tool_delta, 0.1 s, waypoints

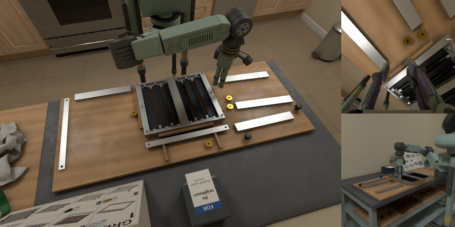R 203 587 557, 0 100 0, -48 0 -87, 44. Base. Camera 1556, -1 84 55, 100 1 0

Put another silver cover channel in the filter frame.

R533459500500500474500 B500500500
